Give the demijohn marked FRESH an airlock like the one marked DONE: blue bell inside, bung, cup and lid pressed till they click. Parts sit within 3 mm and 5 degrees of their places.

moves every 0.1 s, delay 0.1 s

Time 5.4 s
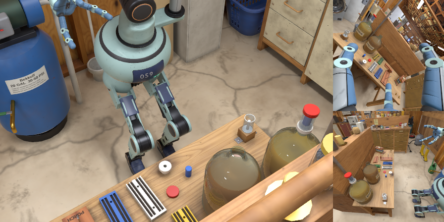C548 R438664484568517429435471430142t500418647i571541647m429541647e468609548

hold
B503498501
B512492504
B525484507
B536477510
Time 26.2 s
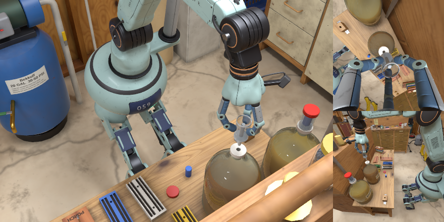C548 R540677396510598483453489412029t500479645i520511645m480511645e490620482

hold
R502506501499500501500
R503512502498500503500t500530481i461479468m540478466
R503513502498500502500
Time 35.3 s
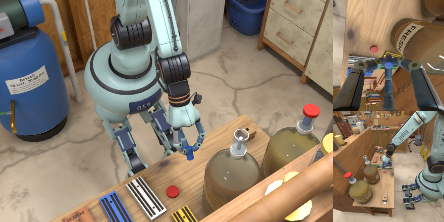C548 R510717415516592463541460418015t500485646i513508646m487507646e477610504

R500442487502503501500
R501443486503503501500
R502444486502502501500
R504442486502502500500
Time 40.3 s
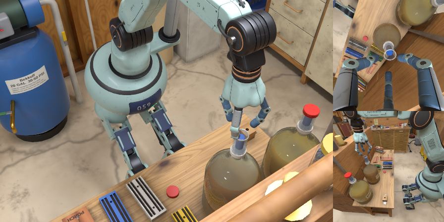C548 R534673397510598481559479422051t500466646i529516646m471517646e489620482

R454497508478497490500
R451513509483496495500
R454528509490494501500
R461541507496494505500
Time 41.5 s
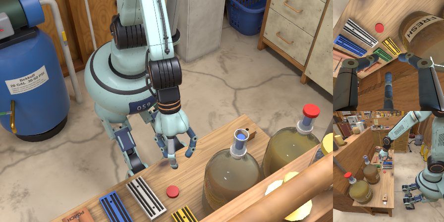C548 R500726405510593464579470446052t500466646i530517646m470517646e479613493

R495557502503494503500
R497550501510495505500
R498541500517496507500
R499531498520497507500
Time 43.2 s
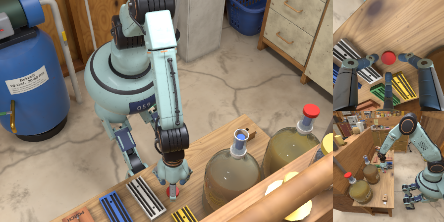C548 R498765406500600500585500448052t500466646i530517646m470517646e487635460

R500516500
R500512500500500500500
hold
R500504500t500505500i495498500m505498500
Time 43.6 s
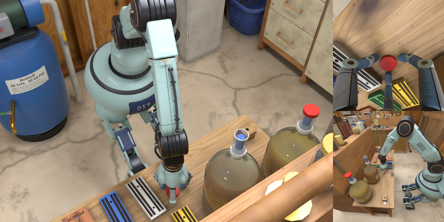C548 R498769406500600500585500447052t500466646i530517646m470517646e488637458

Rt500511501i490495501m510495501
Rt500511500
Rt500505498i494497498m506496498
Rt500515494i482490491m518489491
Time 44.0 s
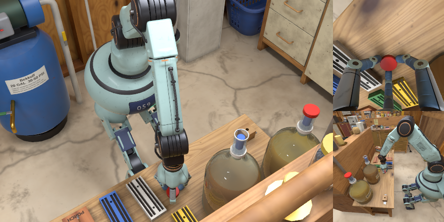C548 R498769406500600500585500447038t500473647i524513647m476513647e488637458

Rt500523489i471484483m529484483
Rt500526488i470483482m530483482
hold
hold
R500491500498500499500
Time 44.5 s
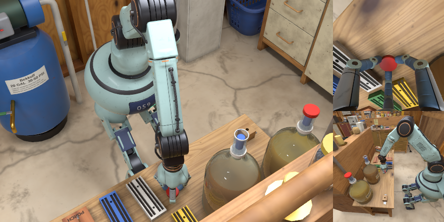C548 R498769406500600500585500448034t500475646i522512645m478512645e488638458

R500477500495500497500
R501465500487500495500
R501459500481500493500
R502451499479502492500
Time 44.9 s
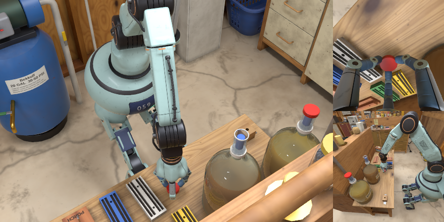C548 R499758405505599486585489448034t500475645i522513645m478512645e485626470

R502445497481503492500
R504439495487505494500
R506438494494506496500
R507438493499506497500
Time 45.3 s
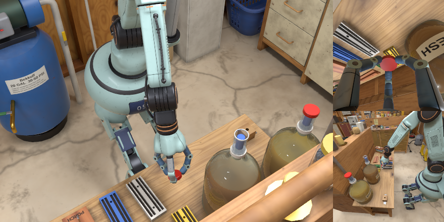C548 R501730403512592462579468448034t500475645i522513645m478512645e480615490

R508439492501506498500
R509439492502506498500
R510440493503506498500
R511440493502506497500
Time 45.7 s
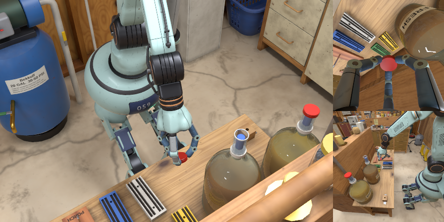C548 R504703400512592463573466440034t500475645i522513645m478512645e477611500

R514440493500506496500
R518441493499506494500
R524445494498506493500
R533451495500505494500
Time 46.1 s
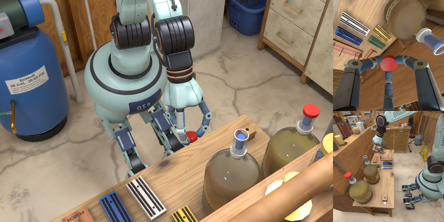C548 R512677397516590460564460434034t500475645i522513645m478512645e477610504

R542460496505505496500m530485482
R548476497513504502500
R550491498521503507500
R543508499523503510500
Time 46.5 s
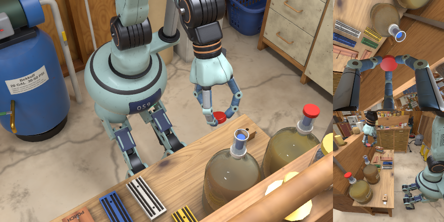C548 R529665396513595472560470426034t500475645i522513645m479513645e486617487

R532520500520502510500
R519523501514501507500
R509521500509500504500
R503514500504500502500
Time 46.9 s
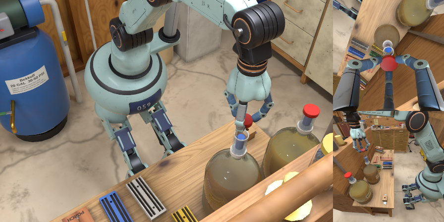C548 R541673396501600498560498420034t500476645i522513646m479514645e497631470

hold
R500502500t500523489i470483481m528483482
hold
hold
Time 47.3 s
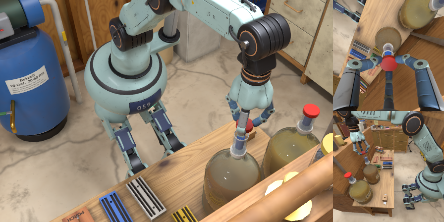C548 R541675396500600499559499420034t500476645i522513646m479513645e498631470

hold
R499508501501500500500
R499515502
R499516501
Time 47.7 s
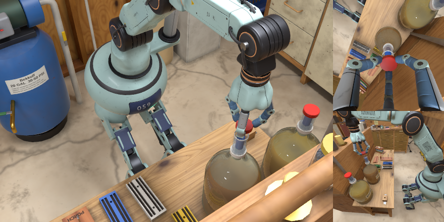C548 R541678397500600500559500420034t500476645i522513646m479513645e497630470

R500513501
R500510500
R500506500
R500503500
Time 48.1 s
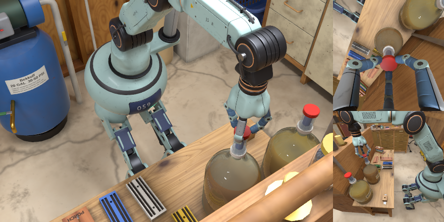C548 R541683397500600500559500420034t500476645i522513646m479513645e497630471

hold
hold
hold
R500502500
R500503500
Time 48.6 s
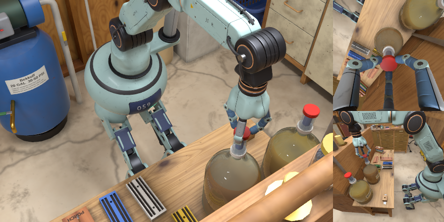C548 R541683397500600500559500420034t500476645i522513646m479513645e497630471

R500503500
R500503500
hold
R500501500
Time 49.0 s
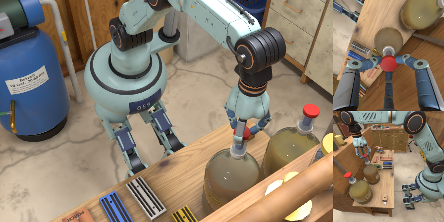C548 R541683397500600500559500420034t500475645i522513646m479513645e497629471

hold
R501502500
R500501499
R499501499
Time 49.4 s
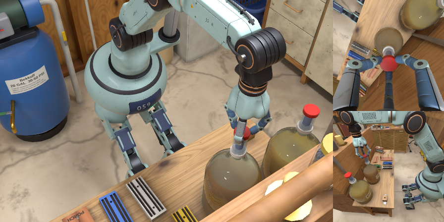C548 R540683397500600500559500420034t500475645i522513646m479513645e497630471

hold
R499499501
R500499501
R501501500
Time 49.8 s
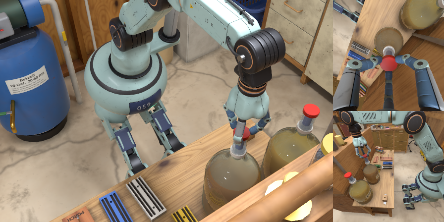C548 R540683397500600500559500420034t500476645i522513646m479513645e497629471

R501503500
R500503500
R500503500
R500504500
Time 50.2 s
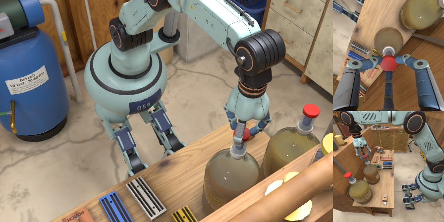C548 R540684397500600500559500420034t500475645i522513646m479513645e497630471

R500506500i469484480m528483483
R500507500501500500500
R500507500
hold
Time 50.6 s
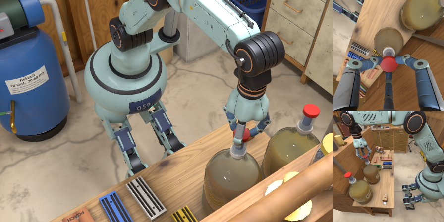C548 R540685397500600501560500420034t500476645i522513645m479513645e497630471

R500506500
hold
R500506499501500499500
hold
R500506499500499500500
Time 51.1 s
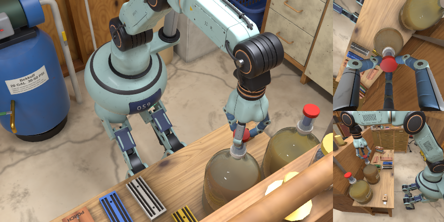C548 R540685397501600501560500420034t500476645i521513645m479513645e497630471

R500500500500500500500
hold
hold
hold
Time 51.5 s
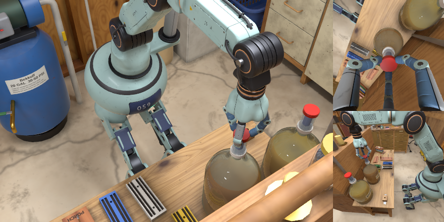C548 R540685397501600501560500420035t500475645i522513645m478513645e497630471

R500502499
Rt500512495i484491492m515491493
R500501500t500501500i499500500m501500500
Rt500498500i501501500m498501500
Rt500496500i503502500m497502500
R500500499t500494500i505502500m495502500
Rt500493501i506503501m494502501
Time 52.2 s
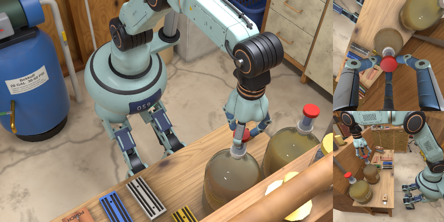C548 R540685397501600501560500420042t500471646i525515646m475515646e497630471

Ri504502501m496502501
hold
hold
R500492500
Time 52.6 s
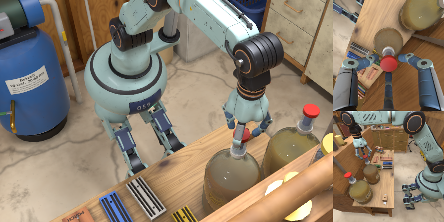C548 R540684397501600501560500420051t500466647i529517646m471517647e497630471

R500483501499500500500
R497474505497500499500
R494467511493500496500
R486467522488500493500
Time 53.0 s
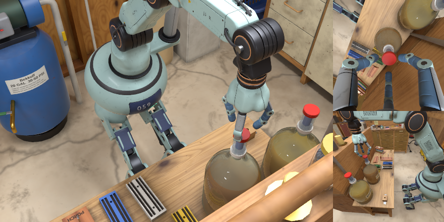C548 R539674398504600496560494420051t500466647i529517646m471517647e494626476

R479469533484500491500
R477477536484500491500
R480485532487500492500
R486491523493500495500
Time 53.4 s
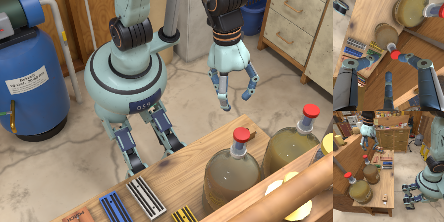C548 R531664413517595472557467424051t500466647i529517646m471517647e478610503

R491493515497500498500
R496496506
R499499502
hold
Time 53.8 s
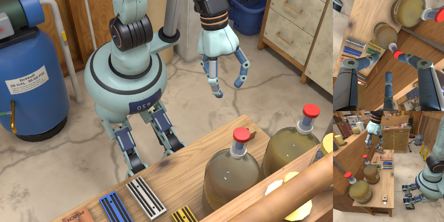C548 R529662416518594471557466425051t500466647i529517646m471517647e474609509

hold
hold
hold
hold
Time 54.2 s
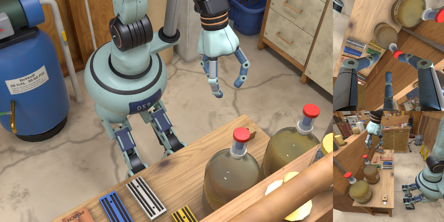C548 R529662416518594471557466425051t500466647i529517646m471517647e474609509

hold
hold
hold
hold
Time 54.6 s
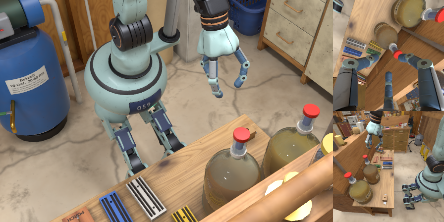C548 R529662416518594471557466425051t500466647i529517646m471517647e474609509

done
